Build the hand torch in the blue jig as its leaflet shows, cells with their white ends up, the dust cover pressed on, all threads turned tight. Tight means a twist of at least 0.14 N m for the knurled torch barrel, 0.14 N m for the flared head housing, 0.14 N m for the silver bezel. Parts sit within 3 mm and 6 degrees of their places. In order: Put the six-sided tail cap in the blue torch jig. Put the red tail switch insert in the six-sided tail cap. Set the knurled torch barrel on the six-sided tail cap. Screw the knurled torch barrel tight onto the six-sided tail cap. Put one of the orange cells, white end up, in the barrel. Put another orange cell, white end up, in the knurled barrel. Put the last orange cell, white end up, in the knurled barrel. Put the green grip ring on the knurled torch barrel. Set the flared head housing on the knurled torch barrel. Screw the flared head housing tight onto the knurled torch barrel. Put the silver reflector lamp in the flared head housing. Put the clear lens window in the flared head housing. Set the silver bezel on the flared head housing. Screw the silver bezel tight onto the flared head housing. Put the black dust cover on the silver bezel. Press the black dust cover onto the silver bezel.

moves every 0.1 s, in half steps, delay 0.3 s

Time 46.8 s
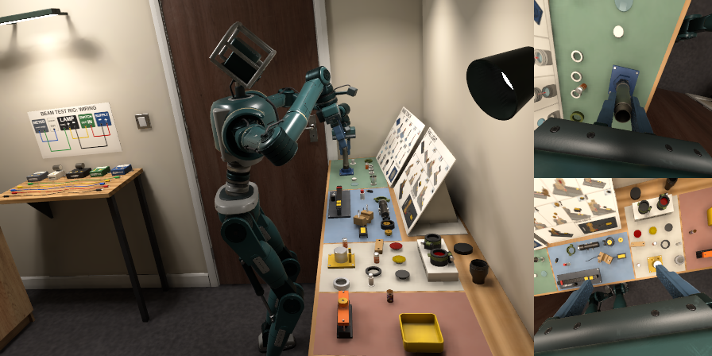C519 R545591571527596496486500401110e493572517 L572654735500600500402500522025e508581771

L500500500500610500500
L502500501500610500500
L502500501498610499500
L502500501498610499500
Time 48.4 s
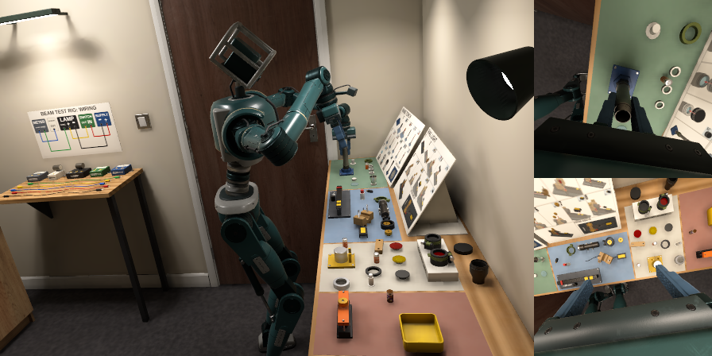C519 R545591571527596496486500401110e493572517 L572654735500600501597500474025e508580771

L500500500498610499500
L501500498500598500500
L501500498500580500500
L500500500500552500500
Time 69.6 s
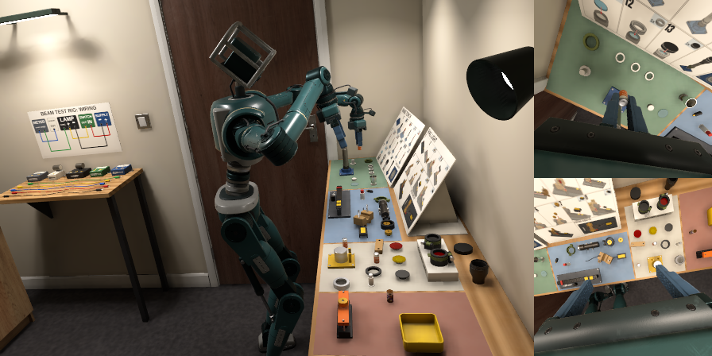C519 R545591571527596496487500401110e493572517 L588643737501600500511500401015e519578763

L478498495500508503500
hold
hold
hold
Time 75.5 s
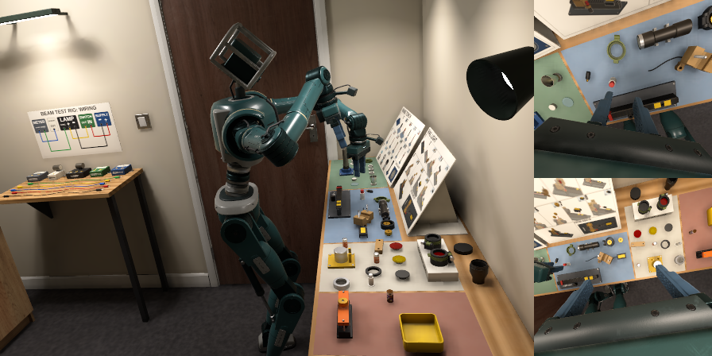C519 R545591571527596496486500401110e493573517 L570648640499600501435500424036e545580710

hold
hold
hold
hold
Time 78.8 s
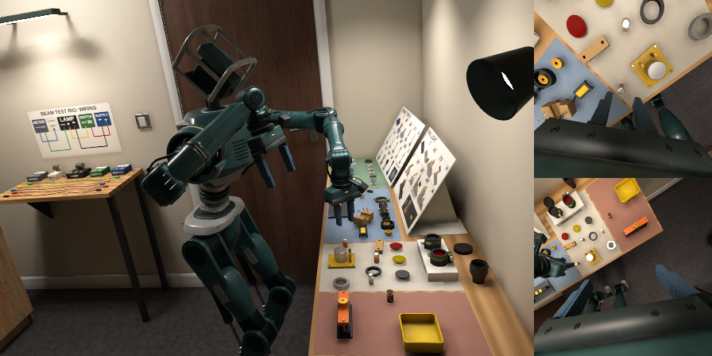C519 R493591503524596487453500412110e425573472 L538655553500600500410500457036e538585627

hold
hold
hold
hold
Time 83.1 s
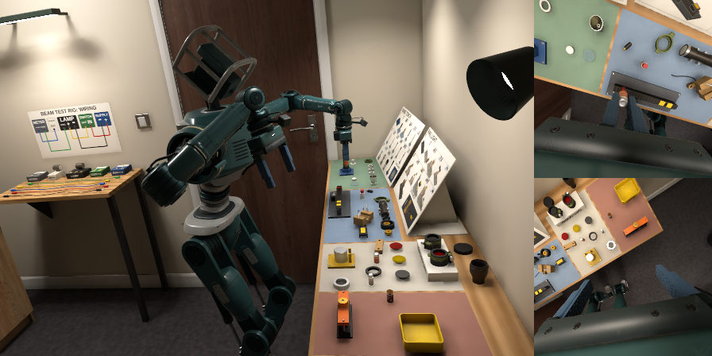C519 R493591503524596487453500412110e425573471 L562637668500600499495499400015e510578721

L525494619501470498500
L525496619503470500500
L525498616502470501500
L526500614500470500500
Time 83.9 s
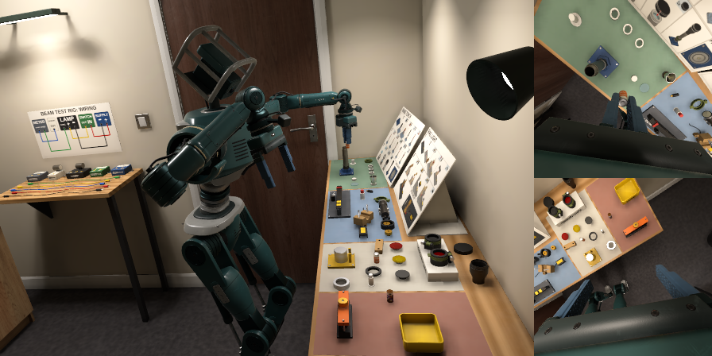C519 R493591503524596487453500412110e425573471 L573634720499600499539499408015e498580727

L509506529
L504502508501498498500
L503500500
hold
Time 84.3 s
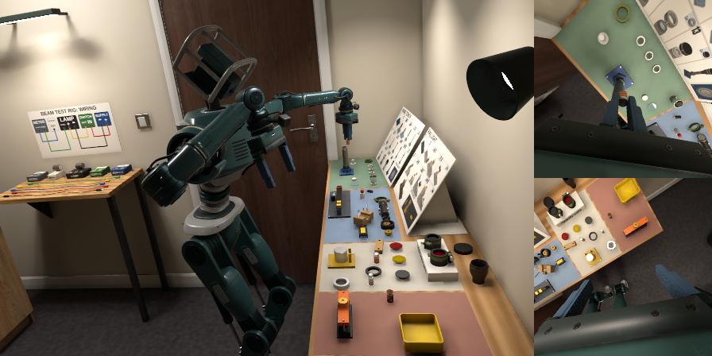C519 R493591503524596487453500412110e425573471 L577636737499600500552500415015e502580725

L501500498
L495500496
L491500495
L490500497
L490500497
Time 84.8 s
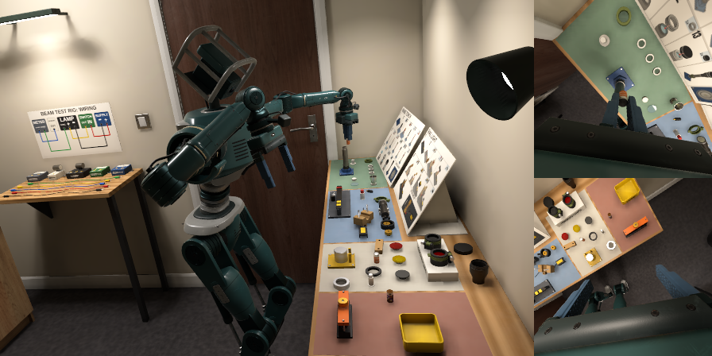C519 R493591503524596487453500412110e425573471 L577636737500600500552500415015e503580725

L488500495
L488500495
L490502497
L490502497
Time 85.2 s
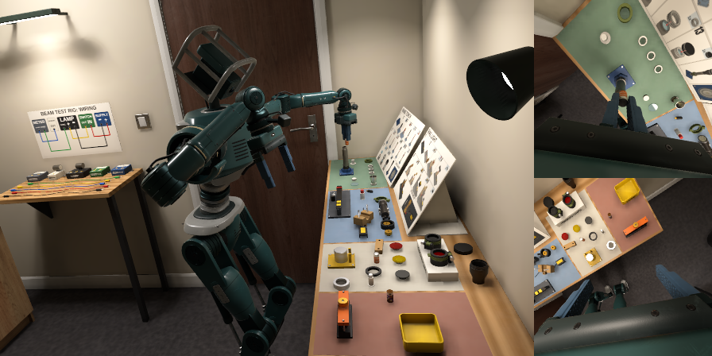C519 R493591503524596487453500412110e425573471 L575636736500600500552500415015e500580726

L493504496
L496504499
L497506500
L497508500
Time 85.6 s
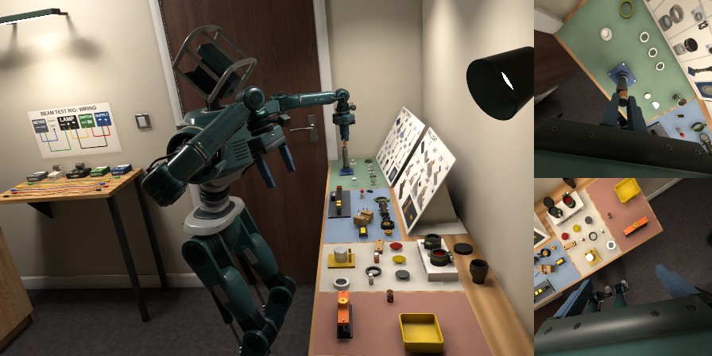C519 R493591503524596487453500412110e425573471 L573636735500600500552500415015e497580728

L498508499
L500508500
L500510500
L500510500
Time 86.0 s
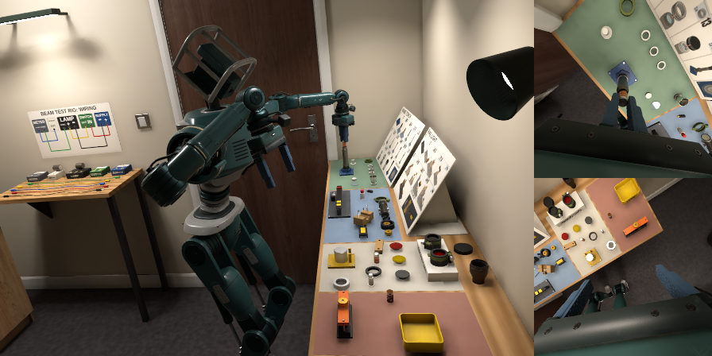C519 R493591503524596487453500412110e425573471 L572638735500600500552500415015e497580728

L500508500
L500508500
L500508500
L500508500
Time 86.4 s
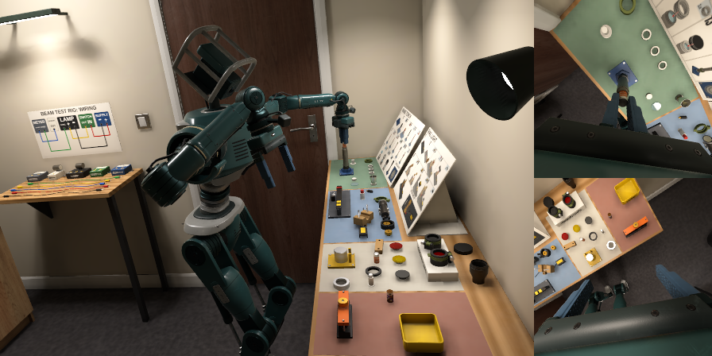C519 R493591503524596487453500412110e425573471 L572640735500600500552500415015e497580728

L500508500
L500510500
L500510500
L500508500
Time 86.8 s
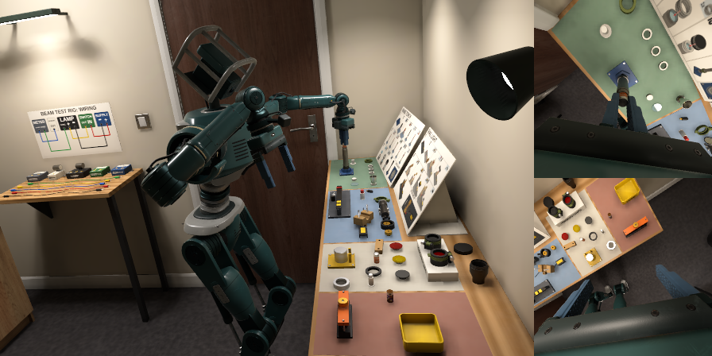C519 R493591503524596487453500412110e425573471 L572642735500600500552500415015e497580728

hold
hold
hold
L500500500500500500512
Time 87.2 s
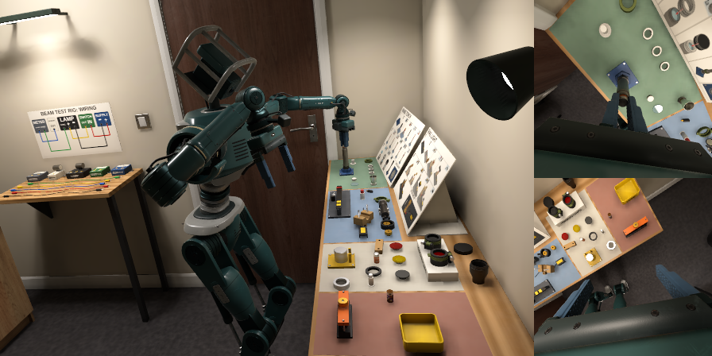C519 R493591503524596487453500412110e425573471 L572644735500600500552500415015e497581728

hold
hold
hold
hold
hold
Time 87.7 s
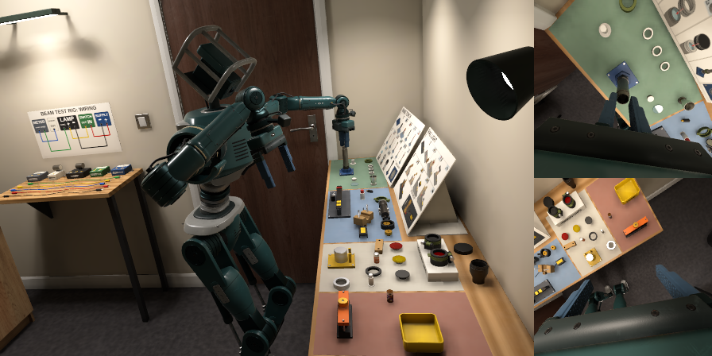C519 R493591503524596487453500412110e425573471 L572644735500600500552500415026e497581728

L502488491500502500509
L504478477500506500500
L506478447500514500500
L509486421500520500500
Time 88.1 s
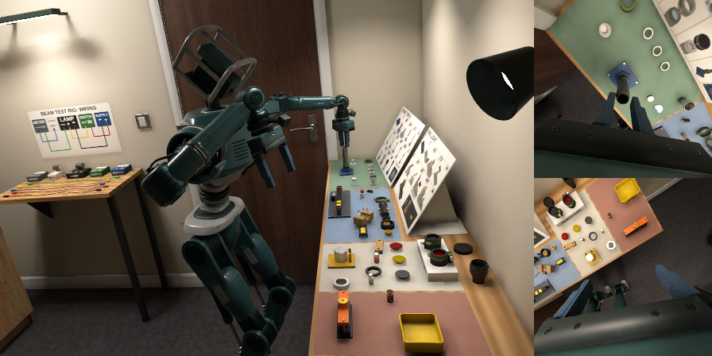C519 R493591503524596487453500412110e425573471 L572644735500600500552500415027e497581728

L513492404500524500500
L513498395500524500500
L513500393500526500500
L514500394497526500500
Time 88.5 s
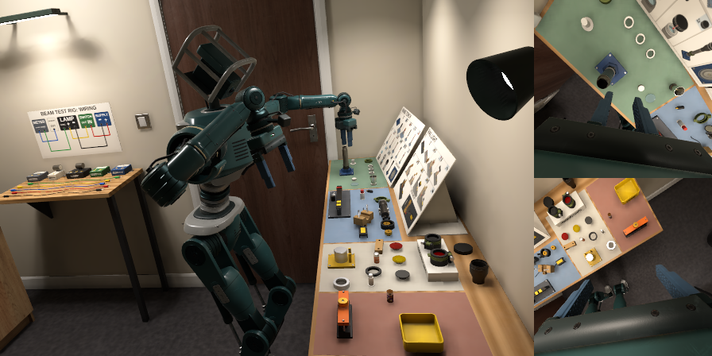C519 R493591503524596487453500412110e425573471 L574639722500600500542500409036e498580727

L514502397497524500500
L513504395500524500500
Re500502500 L513506395500526500500e548494468
L513506395500526500500e552492463
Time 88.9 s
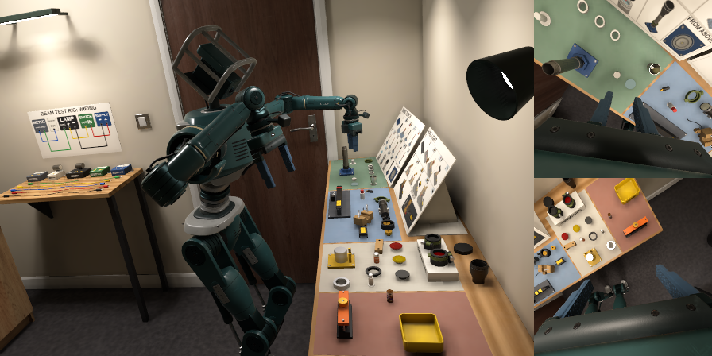C519 R493591503524596487453500412110e425573471 L576639699500600500524500403036e504580724

L514506397500526500500
L513510395497526500500
L514510394497524500500
L514510397500524500500
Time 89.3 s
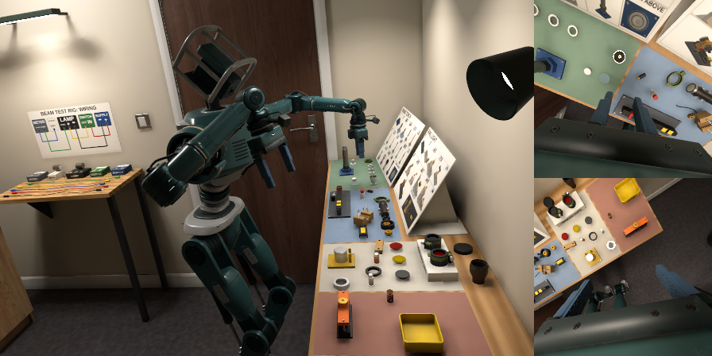C519 R493591503524596487453500412110e425573471 L579640676500600501505501400036e515579718

L514510397500526500500
L513514395500526500500e551500433
L513516395498524499500e547500427
L514516397498524499500
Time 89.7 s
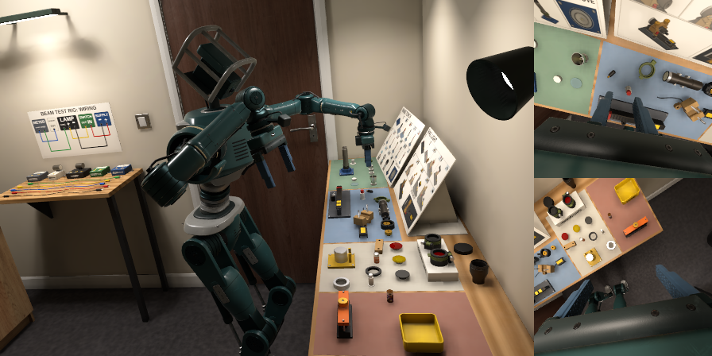C519 R493591503524596487453500412110e425573471 L582643653500600500485500401036e526580706

L513522398500526500500
L513526404500526500500
L511528423498520499500
L507530448498514499500
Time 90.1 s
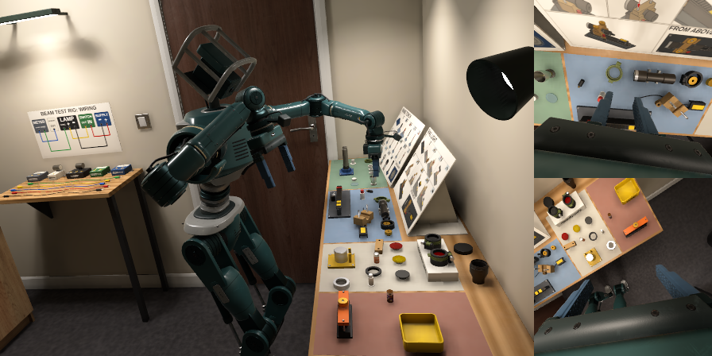C519 R493591503524596487453500412110e425573471 L585646630500600500467500406036e537581690

L502518476500508500500
L501506493
L500500500
hold
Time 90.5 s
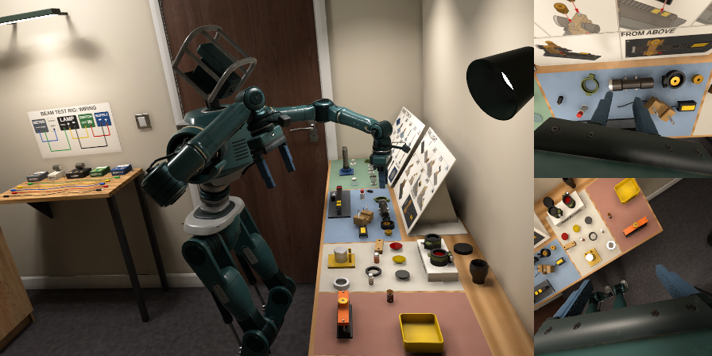C519 R493591503524596487453500412110e425573471 L587652615500600500454500411036e542584675

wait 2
B500500497
B499501489
B499502477
B498503464
B497504453
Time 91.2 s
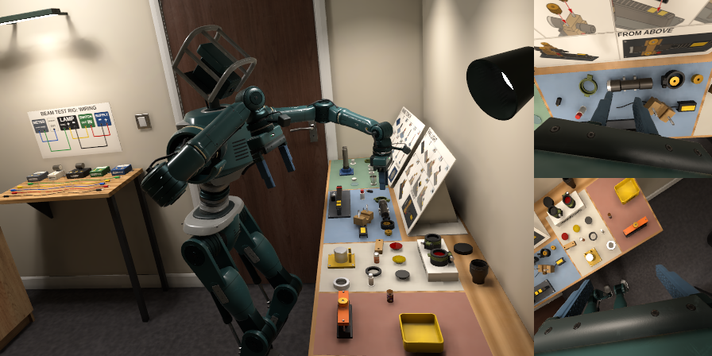C519 R492591503524596487452500412110e425573471 L587653614500600500454500411036e542585674

B497505444
B497505436
B496506429
B496506425
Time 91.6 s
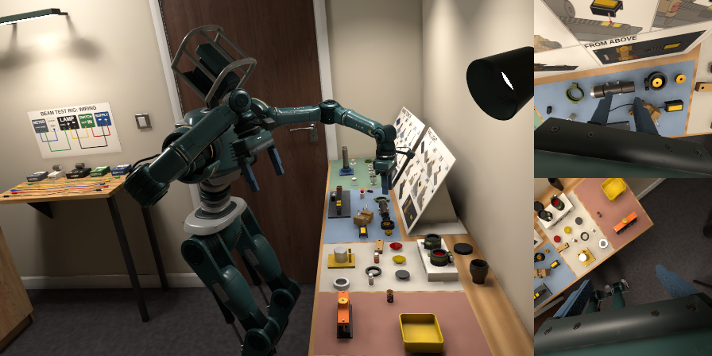C519 R481591499523596485444500417110e411573475 L586653600499600500445500417036e548585664

B496506424
B496506424
B496506426
L500500500498500499500 B496506431
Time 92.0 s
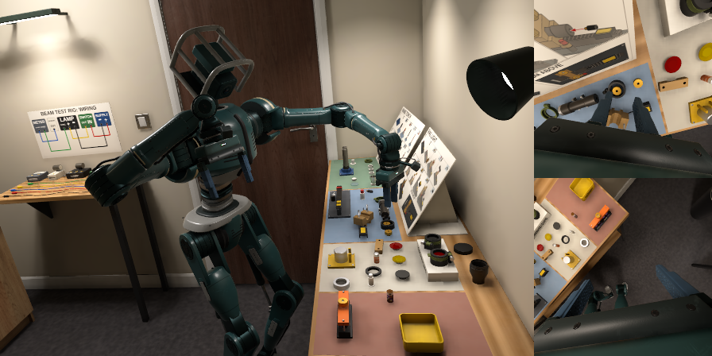C519 R457591495519596480428500431110e383573486 L581653572499600500429500430036e557585642

B497505437
B497504445
B498504455
B498503466
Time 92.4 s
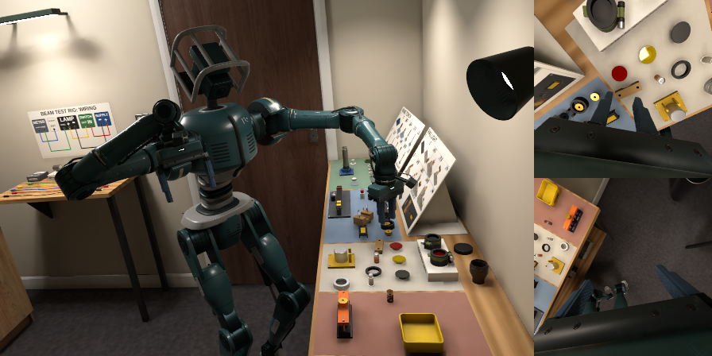C519 R431591496514596477414500449110e357573503 L569653543500600500415500448036e562585617

B499502477
B499501489
hold
hold
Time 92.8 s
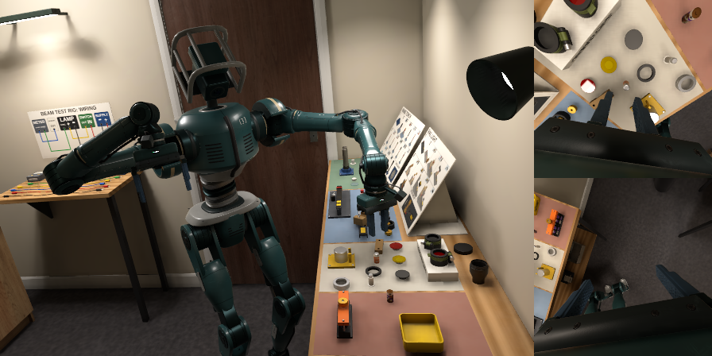C519 R415591500511596475408500461110e343573518 L558653527500600500408500460036e561585601

hold
L500500500
hold
hold
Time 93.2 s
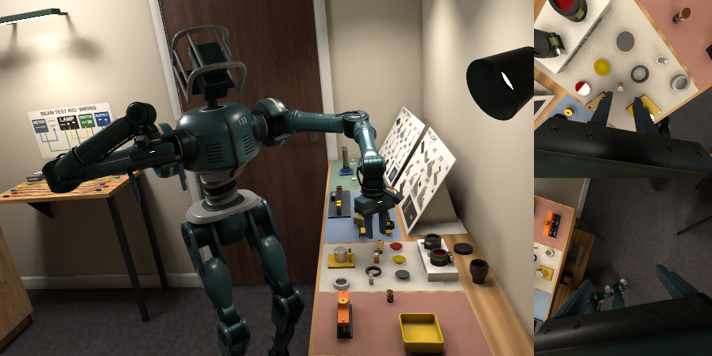C519 R413591501510596475407500463110e341573520 L557653525500600500407500462036e561585599

L504506501500486500500
L509514502500472500500
L512528505500452500500
L513538506500436500500
L513544506500430500500
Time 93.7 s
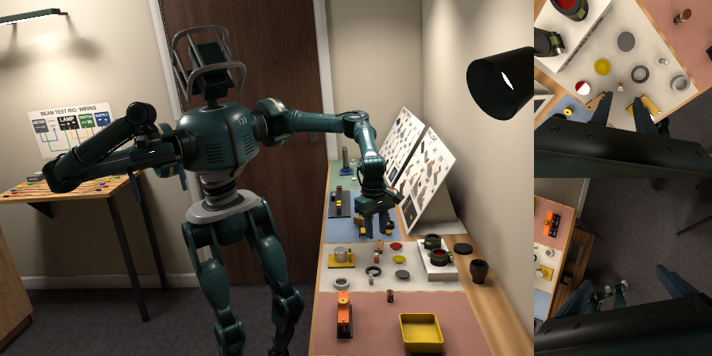C519 R413591500510596475407500463110e341573520 L557653525500600499409500458036e561585599

L510544503500430500500
L504538501500442500500
L501526498500458500500
L502514501500478500500
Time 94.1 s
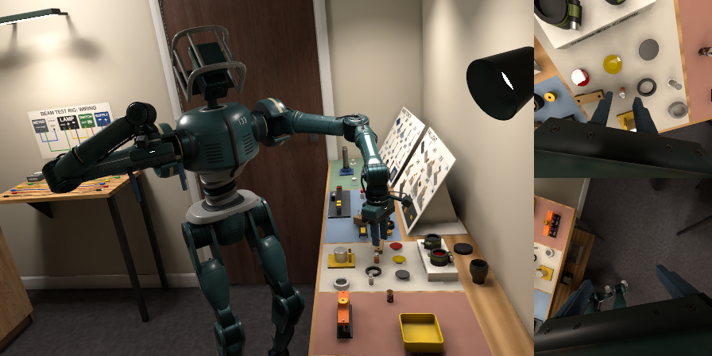C519 R413591500510596475407500463110e341573520 L560661526500600500435500424036e561588599

hold
hold
hold
L486510504
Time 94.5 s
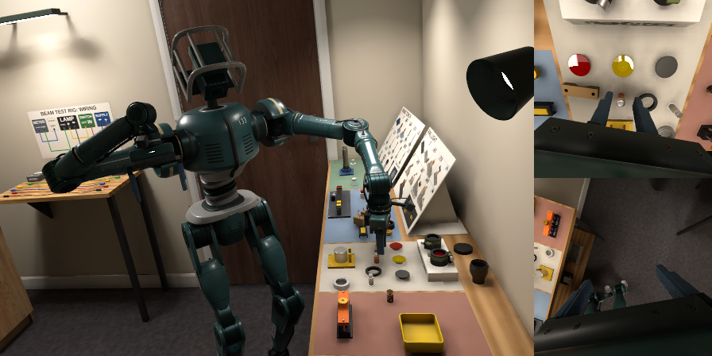C519 R413591500510596475407500463110e341573520 L560667526500600500463500407036e560592599

L475520511
L481524510501500498500
L490522505
L497516500
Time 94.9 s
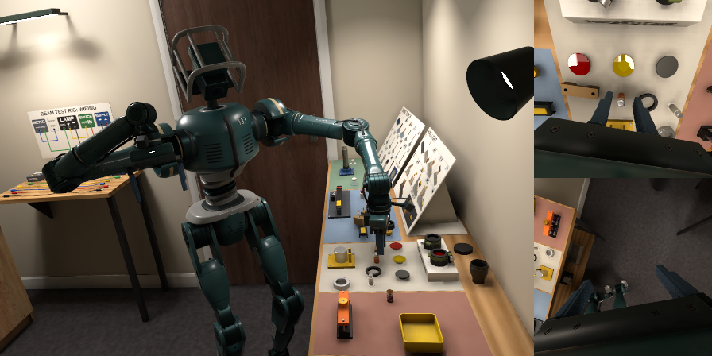C519 R413591500510596475407500463110e341573520 L559667526500600500463500407036e560592599

L500506500
hold
L500500500500500500474
hold
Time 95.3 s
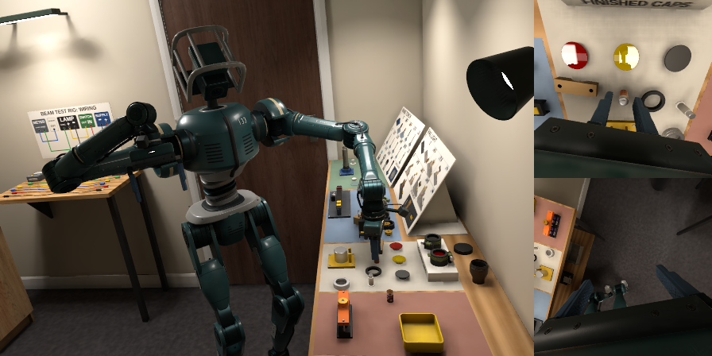C519 R413591500510596475407500463110e341573520 L557672528500600500463500407036e560594599

hold
hold
hold
hold
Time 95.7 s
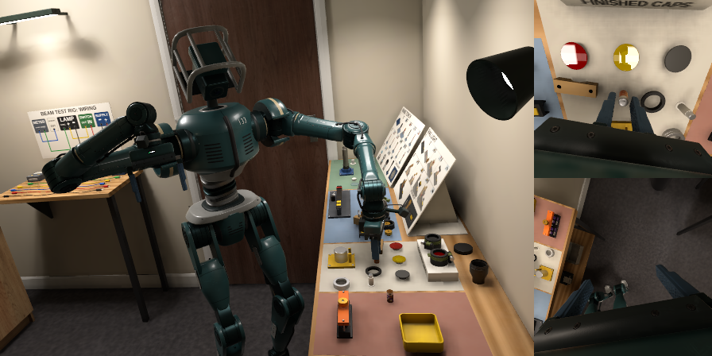C519 R413591500510596475407500463110e341573520 L557672528501600500463500407021e560594599

L500500500500500500494
L500500500500500500504
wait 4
L500468503500498500500
L502438510499496502500
L509418526499494502500
L514414546502492501500
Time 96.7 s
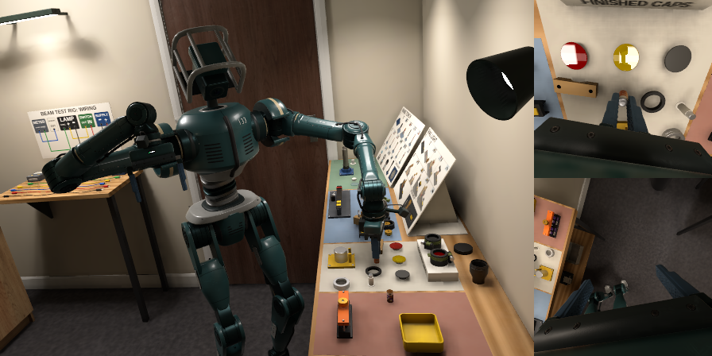C519 R413591500510596475407500463110e341573520 L557672528500600500463501407015e560594599

L519420564502492501500
L523430578502492501500
L527440586502490501500e521468589
L527448589500490500500e516474592
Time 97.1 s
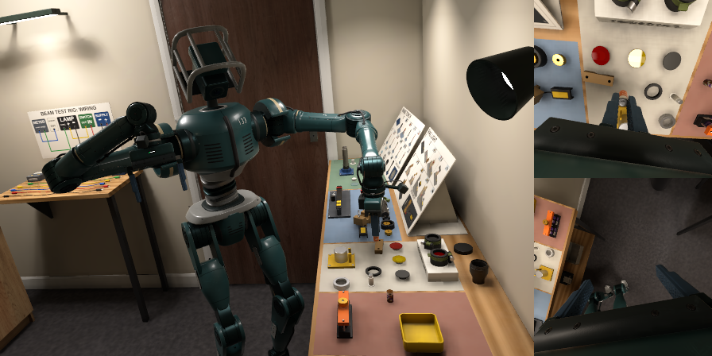C519 R413591500510596475407500463110e341573520 L559654535500600500468500405015e565586607

L529454593501492498500e508484593
L529458596503492500500e501486595
L531464597502490501500
L531470600502490501500
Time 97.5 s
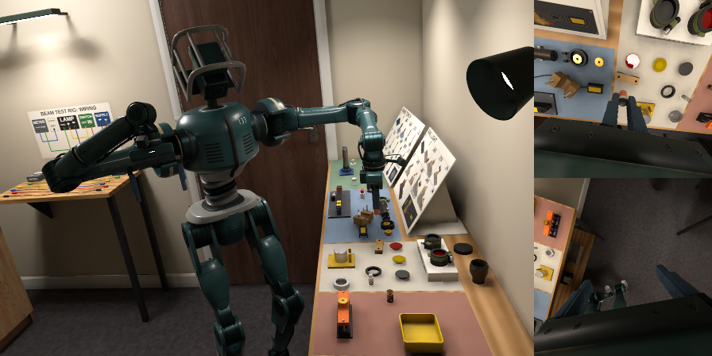C519 R413591500510596475407500463110e341572520 L565641554500600499475499403015e569580626

L531474600502492501500
L531476600502492501500
L532482601502492501500
L531488597500492500500
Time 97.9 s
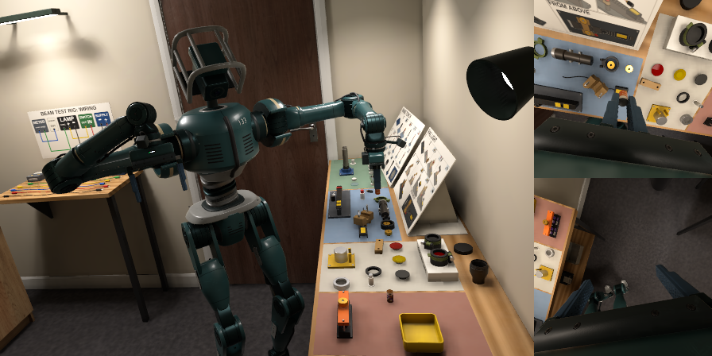C519 R413591500510596475407500463110e341573520 L571633575500600500481500402015e568578648

L523496578501492498500
L517504551
L508506525
hold
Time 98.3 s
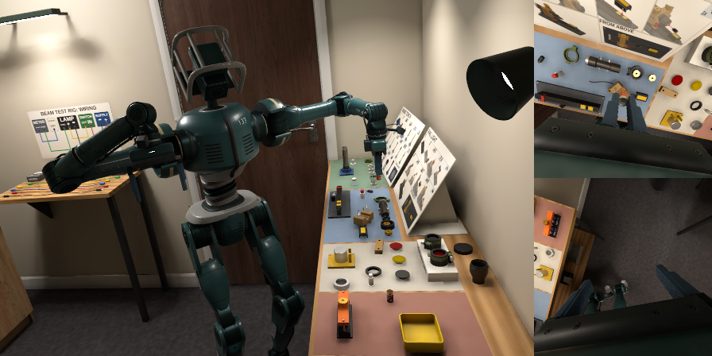C519 R413591501510596475407500463110e341573520 L578630596500600499487499401015e562580668

hold
hold
B500501503
B499505512
B497511524
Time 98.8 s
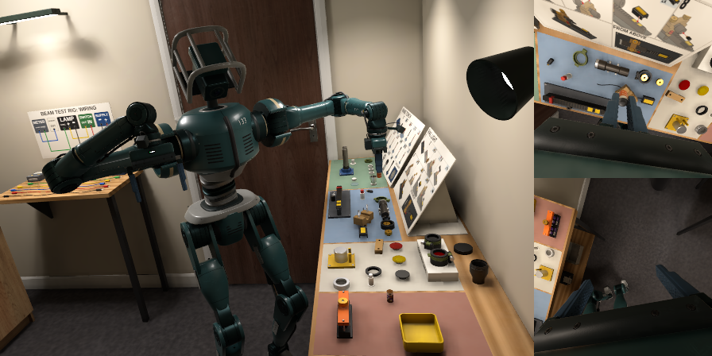C519 R413591500510596475407500463110e341573520 L580631601500600500488500401015e559580673

L503502503499498502500 B495516536
B493521547
B492525557
B491528564
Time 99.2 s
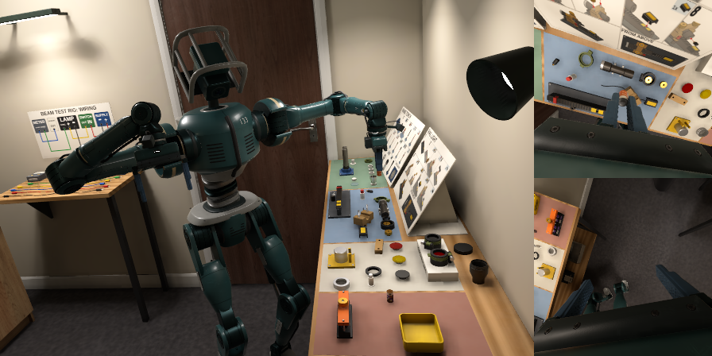C519 R419591501511596475408500460110e346573518 L581631607501600501492501400015e558580679

B490530570
B489532574
B489533576
B489533576
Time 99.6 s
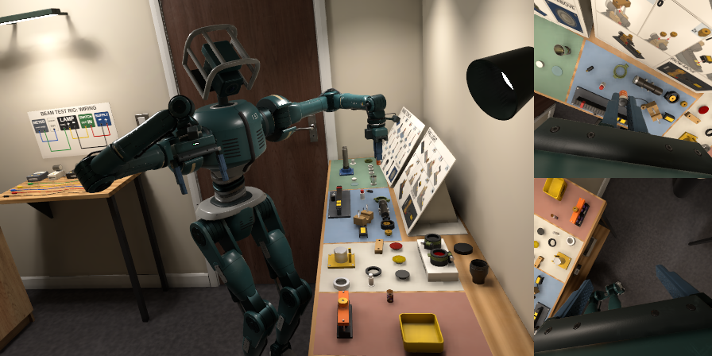C519 R445591508515596477416500445110e371573513 L588631640500600500510500400015e553580707

B490532574
B490530569
B491527562
B493523553
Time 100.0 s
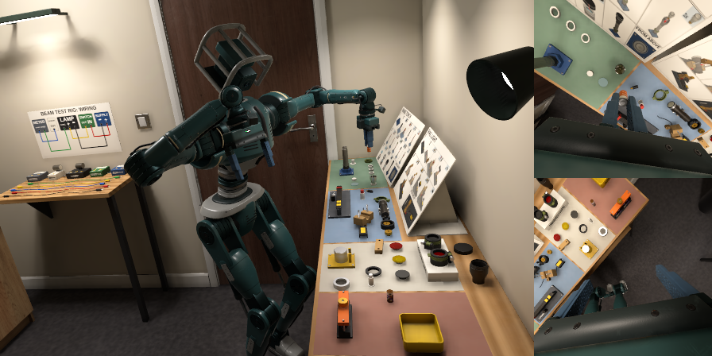C519 R480591525520596481431500428110e406573512 L589631686500600500532500405015e539580743

B495519543
B496514532
B497509521
hold
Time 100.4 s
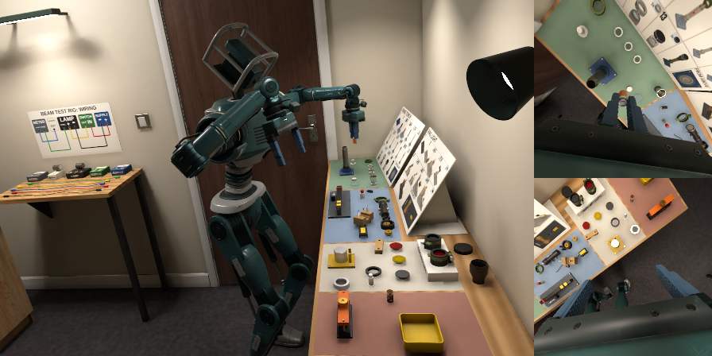C519 R504591545523596485446500416110e435573518 L581631724500600499550500413015e521580770

hold
hold
hold
hold
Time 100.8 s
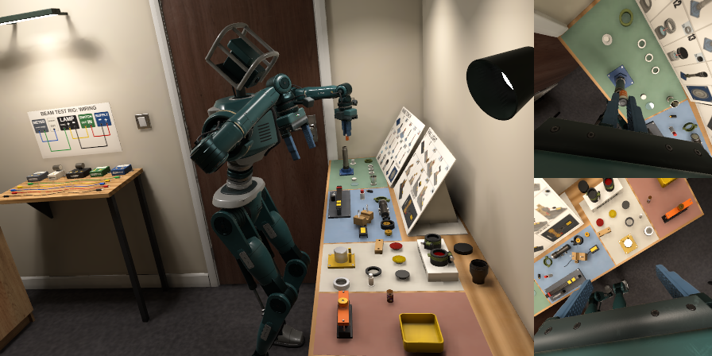C519 R512591553524596487452500412110e445573521 L576631737500600499555500417015e513580779

L499508504500504500500
L498518509500510500500
L499524510500514500500
L499524507500512500500
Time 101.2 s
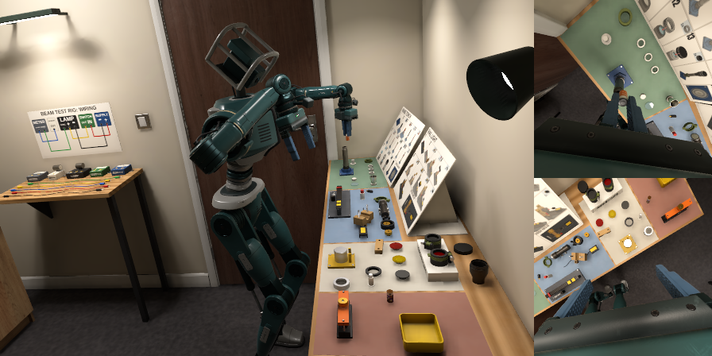C519 R512591553524596487452500412110e444573521 L576631736500600500555500417015e514580779

L499514502
L500504500500502500500
L500500500
hold
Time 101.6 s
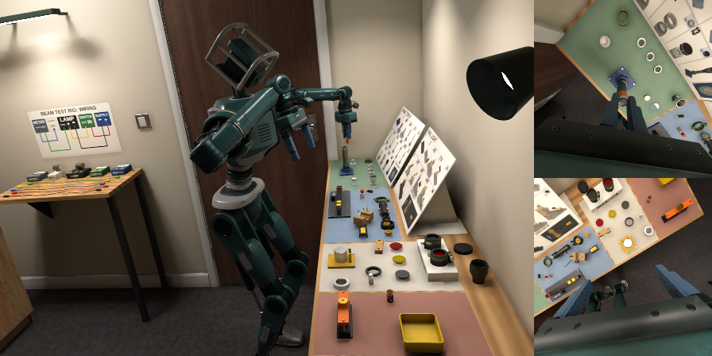C519 R512591553524596487452500412110e444573521 L576635738500600500548500412015e513581779

hold
hold
hold
L501500498
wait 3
L498500499
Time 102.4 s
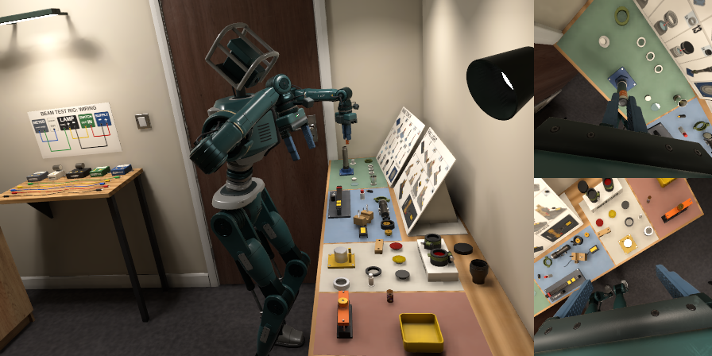C519 R512591553524596487452500412110e444573521 L576636738500600500547500412015e513581779

L493500496
L490500494
L490500494
L491500495
L491502495
L491502495
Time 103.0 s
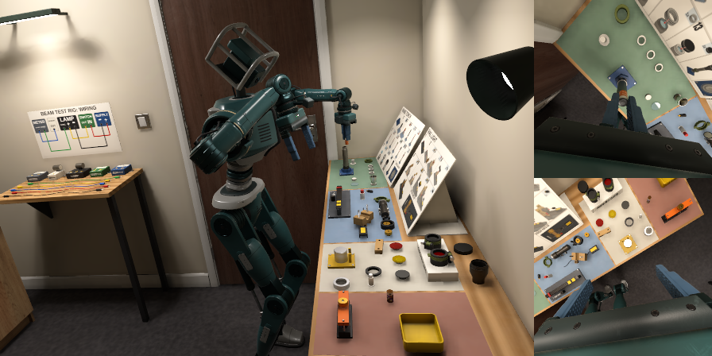C519 R512591553524596487452500412110e444573521 L575636737500600500547500412015e512581779

L491502495
L491502495
L495504496
L498506499
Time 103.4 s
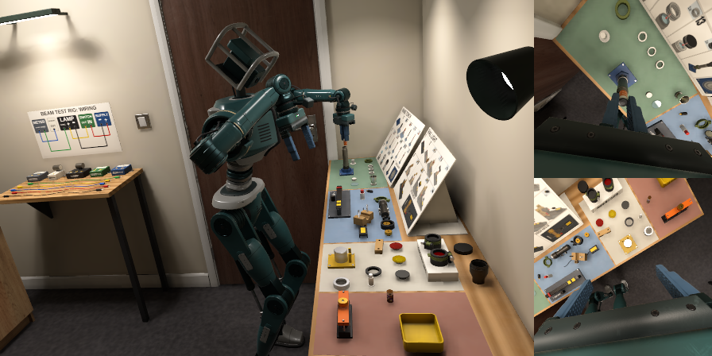C519 R512591553524596487452500412110e444573521 L573636736500600500547500412015e511581780

L500508500
L500510500
L500510500
L500508500
